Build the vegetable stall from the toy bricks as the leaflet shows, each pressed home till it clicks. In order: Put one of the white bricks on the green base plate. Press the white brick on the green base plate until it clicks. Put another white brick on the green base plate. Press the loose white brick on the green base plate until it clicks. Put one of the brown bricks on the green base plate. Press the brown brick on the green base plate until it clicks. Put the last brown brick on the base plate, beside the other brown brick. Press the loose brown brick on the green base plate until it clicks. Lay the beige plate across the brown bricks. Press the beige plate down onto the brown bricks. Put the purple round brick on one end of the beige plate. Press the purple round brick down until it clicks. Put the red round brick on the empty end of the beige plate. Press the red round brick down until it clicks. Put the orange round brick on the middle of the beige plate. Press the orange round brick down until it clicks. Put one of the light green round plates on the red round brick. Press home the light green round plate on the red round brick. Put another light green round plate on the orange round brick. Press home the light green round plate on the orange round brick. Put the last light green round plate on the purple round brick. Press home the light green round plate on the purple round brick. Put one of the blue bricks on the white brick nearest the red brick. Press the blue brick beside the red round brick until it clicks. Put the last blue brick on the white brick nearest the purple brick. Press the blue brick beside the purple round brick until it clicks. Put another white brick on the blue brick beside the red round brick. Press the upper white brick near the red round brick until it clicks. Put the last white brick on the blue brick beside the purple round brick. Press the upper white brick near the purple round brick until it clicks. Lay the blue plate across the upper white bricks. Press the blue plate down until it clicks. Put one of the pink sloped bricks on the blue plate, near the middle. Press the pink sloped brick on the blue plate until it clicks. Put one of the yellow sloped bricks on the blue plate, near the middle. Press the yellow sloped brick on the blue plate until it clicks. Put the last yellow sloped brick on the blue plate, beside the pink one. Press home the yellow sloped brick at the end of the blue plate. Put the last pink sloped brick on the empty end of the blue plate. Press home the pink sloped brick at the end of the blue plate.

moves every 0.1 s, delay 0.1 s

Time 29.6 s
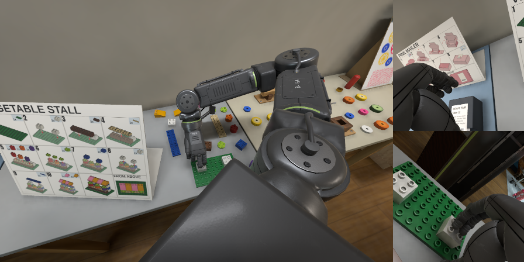C552 R503622318499600499523499403040t512512605i520565605m505565604r492534555l482533549e565556345 L365552249500600500572500431081t513510603i518411604m503410605r489410602l476412586e399526161 E454552

R500514500m500503502
R500513501i501504501
R500507501m500505503
R501501501i500505501m499505503
R501493501503500500500i500505501m499505503
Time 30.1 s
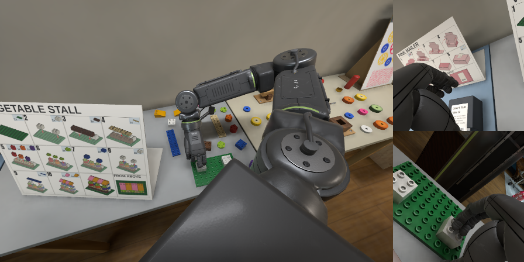C551 R503622318500600497523497403040t512512605i520564605m506565604r492534555l482533550e564556345 L365552249500600500572500431081t513510603i518411604m503410605r489410602l476412586e399526162 E454552

R501486500i500505501m499505503e502492500
R501486499
R501489498i500499500m500501500
Rm500498499
Ri500497500
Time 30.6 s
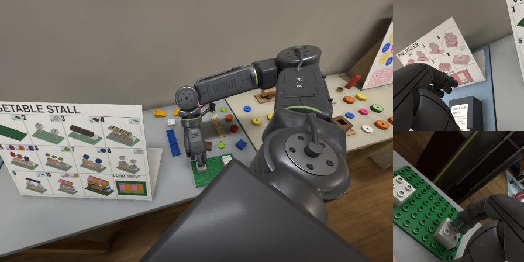C552 R503618318500600500523500403044t512512605i520569606m505569607r492534555l482533550e565554344 L365551249500600500572500431081t513510603i518411604m503410605r489410602l476412586e399526161 E454552

Ri500498500m500498499
hold
R501498500t500497500i500503500m500502500
R501492500t500493500i500507500m500507500e500493501
R501485500m500506500e500486500 Le500499500
R500481499e499483500
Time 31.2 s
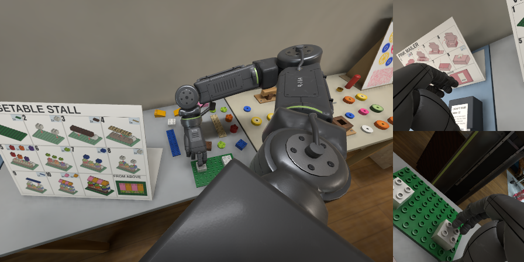C552 R503617318500600500523500403050t512508605i520571606m505571606r492534555l482533550e565553344 L365552249500600500572500431081t513510603i518411604m503410605r489410602l476412586e399526161 E454552

R501481499e500483499
R501487499e498487500
hold
hold
hold
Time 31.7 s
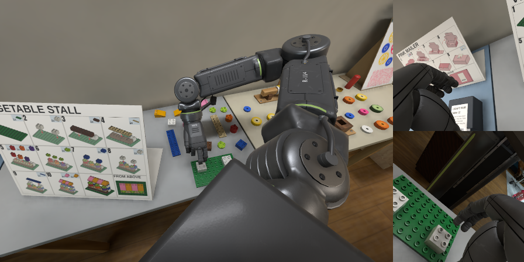C552 R503611318500600500523500403055t512506605i520573606m505573606r492534555l482533550e565548344 L365552249500600500572500431081t513510603i518411604m503410605r489410602l476412586e399526161 E454552

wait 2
Rt501499500i500501500
Rt500496500i498505500m500490497
Rt501490500i496510500m499474485
Rt500487499i494513498m500468469
Rt500488499i494510498m500475466
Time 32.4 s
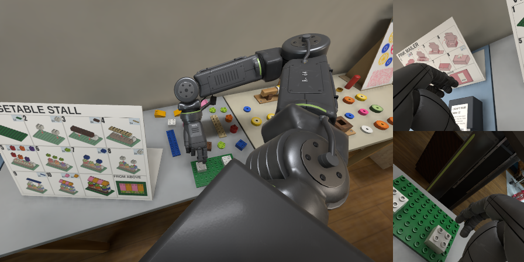C552 R503611318500600500523500403056t513499605i517581606m504555597r492534555l482533550e565548344 L365552249500600500572500431081t513510603i518411604m503410605r489410602l476412586e399526161 E454552

Rm501488475
hold
Rm500498494
Rm500500496
R496498502500504500500t500509501i500495501
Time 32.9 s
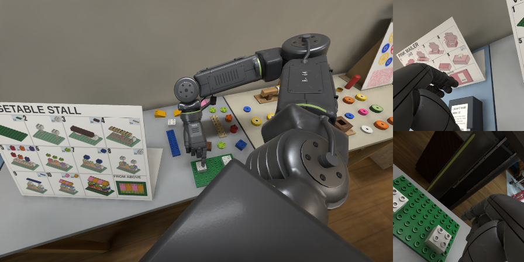C552 R503612318500600500523500403060t512490603i512589604m505536564r492534555l482533550e565548344 L365552249500600500572500431081t513510603i518411604m503410605r489410602l476412586e399526161 E454552

R487498506500512500500i500490501
R475497512500521500500t500508501i500492501
R464497518500530500500t500506500i500494500
R455496522500538500500i500497501
R448495525500543500500t501511501i501489501m500500498r500500499l500500499
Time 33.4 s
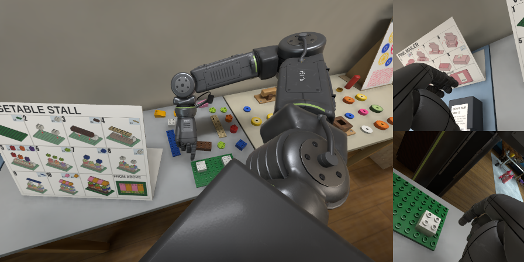C552 R495611322500600500501500400044t512501604i512578605m505537563r492534555l482533550e563548345 L365552249500600500572500431081t513510603i518411604m503410605r489410602l476412586e399526161 E454552

R443495527501547501500t500501500i500498500m500500499r500500501l500499500e481493506
R441494528501549501500r500500501e479491506
R440494528501549501500m500500501r500500501e477490506
R442494528500548501500e474491506
R443495527500546502500i500501500e474487505
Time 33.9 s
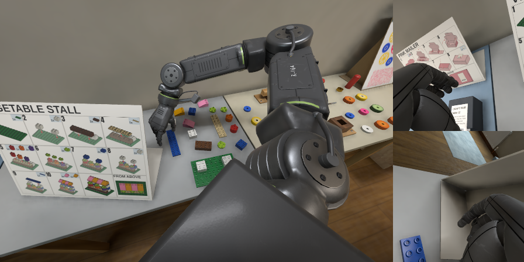C552 R471608333501600500437501423041t512503604i513576605m505537562r492534556l482532550e553544348 L365552249500600500572500431081t513510603i518411604m503410605r489410602l476412586e399526161 E454552

R444495526500544502500e468486505
R443496525501545502500e465485504
R440495526501546501500e460489504
R437496526501548501500e453489502
R435496527501549502500e446491500
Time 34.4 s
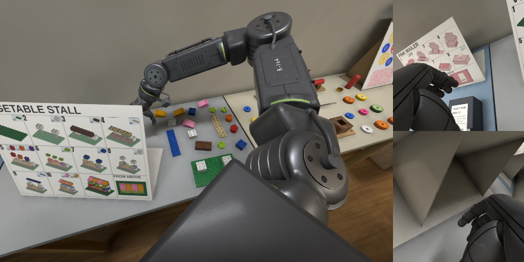C552 R448608344502600500404502473042t513502604i513576605m505537562r492534556l482532550e539539350 L365552248500600500572500431081t513510603i518411604m503410605r489410602l476412586e399526161 E454552

R434498527501549502500e439489496
R433499527501549502500
R433504528501549502500
R433511529502549502500
R441519526502544502500
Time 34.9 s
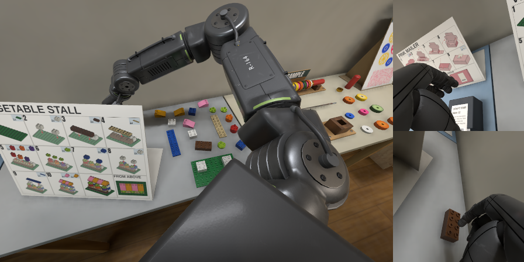C552 R422609355502600499408502538042t513502604i513576605m505537562r492534556l482532550e514537347 L365552248500600500572500431081t513510603i518411604m503410605r489410602l476412586e399526161 E454552

R453526521502535502500
R468528515502524502500e455522482
R482526510502514502500
R492519505
R498511502501503501500
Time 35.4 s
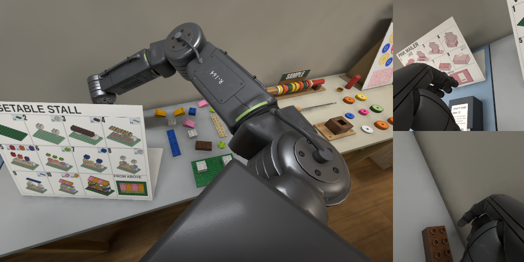C552 R410618361500600499424501565042t513502604i513576605m505537562r492534556l482532550e498543341 L365552248500600500572500431081t513510603i518411604m503410605r489410602l476412586e399526161 E454552

R500505501
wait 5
R502499500
hold
hold
hold
R502506500
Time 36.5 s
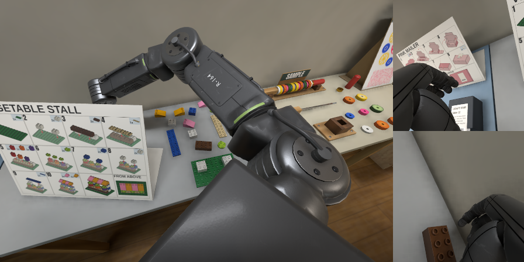C552 R409620361500600500425500567042t513502604i513576605m505537562r492534556l482532550e496545340 L365552248500600500572500431081t513510603i518411604m503410605r489410602l476412586e399526161 E454552

R503513500
R503518500e499518501
R502519500e500520501
R502515500
R502510500
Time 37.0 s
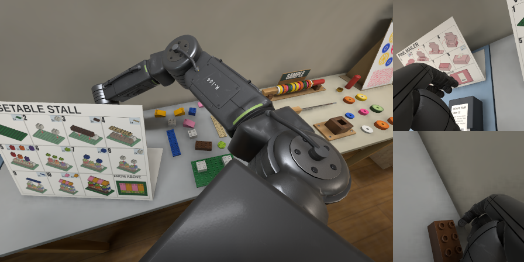C552 R409626362500600500425500567042t513502604i513576605m505537562r492534556l482532550e496550341 L365552248500600500572500431081t513510603i518411604m503410605r489410602l476412586e399526160 E454552

hold
hold
hold
hold
R501499500500496500500t500506500i500495500
R501499500500493500500t500511500i500489500
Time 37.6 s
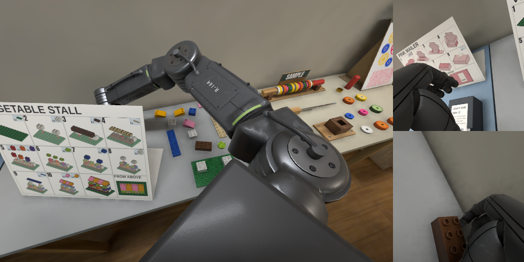C552 R409627362500600500425500566040t513503604i513576605m505537562r492534556l482532550e496552341 L365552248500600500572500431081t513510603i518411604m503410605r489410602l476412586e399526160 E454552

R501499500500490500500t500512500i500489500
R501499499500488500500t501500500i500499500
R501500499500487500500t501506500i501494500m500500499r500500499
R502500499500487500500t500499500i500497500m501500500
R502500500500488500500t500503500i500495500
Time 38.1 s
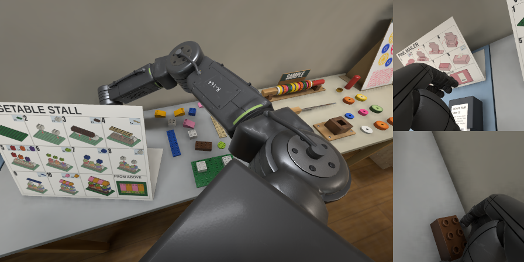C552 R409628362500600500416500554025t513513605i513564606m505537562r492534555l482532550e498553342 L365552248500600500572500431081t513510603i518411604m503410605r489410602l476412586e399526160 E454552

R502499500500488500500
R501499500500488500500t500509499i501491499m500500499
R501499500500487500500t500502500i500499500m499500500
R501499500500487501500t500503500i500497500
R501499500500488501500t500507499i500492498m500500499r500500499l501501499
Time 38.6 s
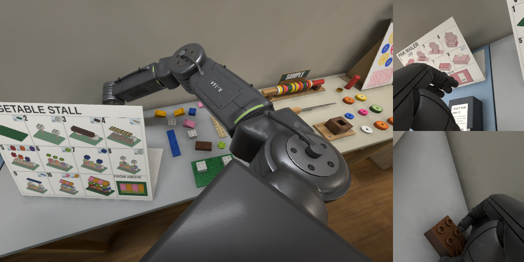C552 R409627362500600500408500539020t513516604i513561606m505537562r492534555l482532550e499554343 L365552248500600500572500431081t513510603i518411604m503410605r489410602l476412586e399526160 E454552

Rt500510498i501491498m500500497r500500497l501501498
R501500500500495500500t500507499
R501499499t500505499i500495499m500500497l500500498
Rt501503500i500496500m500500497r500500498l500500498
Rt501502500i500497500r500501498
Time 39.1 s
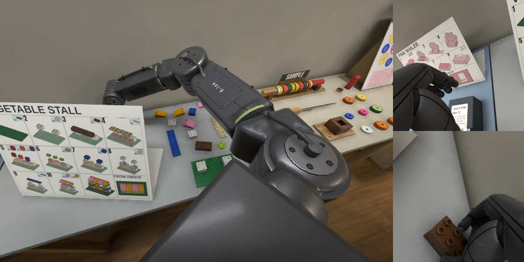C552 R409628362500600500405500531018t513517604i513559605m505537558r492534552l482533547e500556343 L365552248500600500572500431081t513510603i518411604m503410605r489410602l476412586e399526160 E454552

Ri500498500m500500499r500501499
Rt500502500m500500502r500500501l500500501
Rt500501500
Ri500499500m500500501
R502498500t500501500i500499500m500500499r500500499l500500499
R502496500500501500500t500499500i500501500
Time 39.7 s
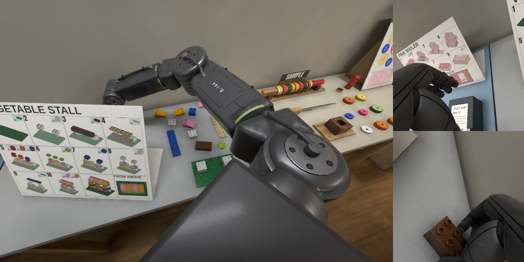C552 R409627362500600500405500531020t513516605i512559606m505537558r492534552l482533547e500556343 L365552248500600500572500431081t513510603i518411604m503410605r489410602l476412586e399526160 E454552

R501493500500504500500t500498500i500502500e498493499
R501490499500509501500t500497500i500503500m500500499e497487499
R501487499500517501500t500497500i500504500e493481497
R501484499500523500500t500492500i500509500m500500502r500500502l500500501e494481496
R501484500500526500500t500490500i500511500m500500504r500500503l500500502e492484495
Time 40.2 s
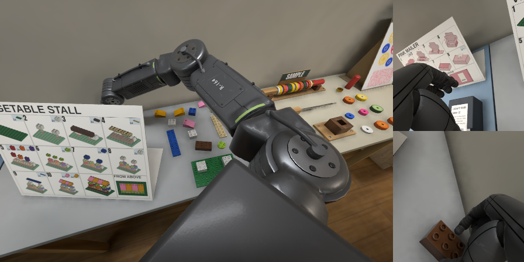C552 R409623362500600500411500545026t513512605i512565606m505537557r492534551l482533546e499550342 L365552248500600500572500431081t513510603i518411604m503410605r489410602l476412586e399526160 E454552

R501486500500525500500t500493500m500500504e491486494
R501490500500520500500m500500503e493492495
R501493500500514500500r500500502l500500501e492496496
Rm500500501l500500501
Rl500500501
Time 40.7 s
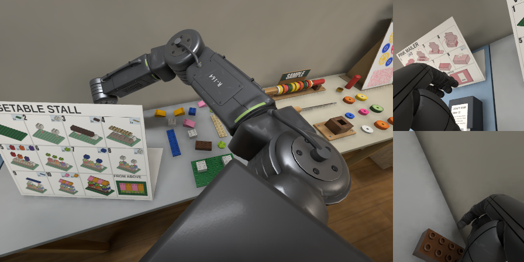C552 R409620362500600500425500566038t513505605i512573606m505537562r492534555l482533548e497546341 L365552248500600500572500431081t513510603i518411604m503410605r489410602l476412586e399526161 E454552

Rl501500502
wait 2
Ri500501500m500500501
Rt500497500i502505500m499501510
Rt500491500i504511500m499512530
Rt500487499i505511499m499531539
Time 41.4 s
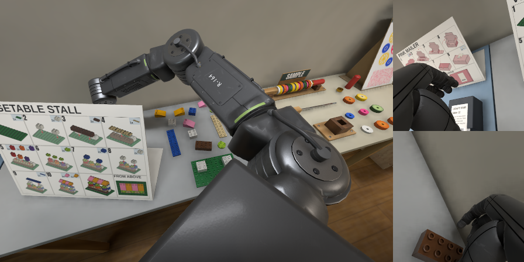C552 R409620362500600500425500567040t513503605i513576606m505536568r492534555l482533550e497546341 L365552248500600500572500431081t513510603i518411604m503410605r489410602l476412586e399526161 E454552

Rt500488498i506510498m501549531
Rm501538515
Ri502504499m501523502
Rm500511500
hold
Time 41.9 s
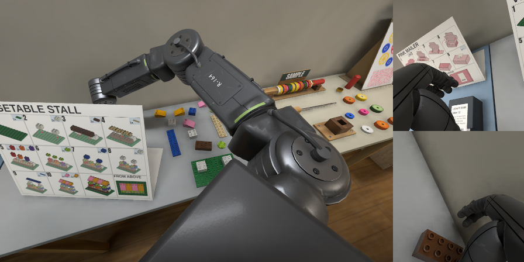C552 R409620362500600500425500567081t513490603i520589604m505585605r492534555l482533550e497546341 L365552248500600500572500431081t513510603i518411604m503410605r489410602l476412586e399526161 E454552

hold
hold
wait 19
R501492498500497501500t500510502i500491502m500495500
R500485495500494500500t500511502i500486502m500490500
R498486491500487500500i500486501m500489500
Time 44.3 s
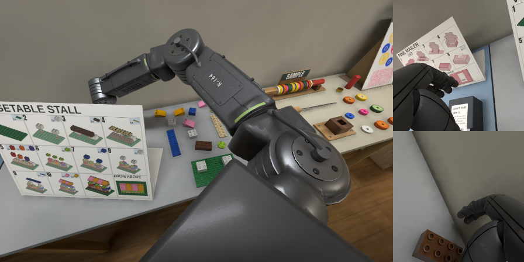C552 R409618361500600500424500565074t513496604i520582606m505585606r492534556l482533550e497545341 L365552248500600500572500431081t513510603i518411604m503410605r489410602l476412586e399526161 E454552

R497493489500482500500t500505500i500497500m500489500
R497503491500484500500t500504500i500498500m500496500
R499511494t500503500i500498500m500495500
R500510497i500499499m500499499
R501507498t500508500i500497500m500496499r500500499l500500499
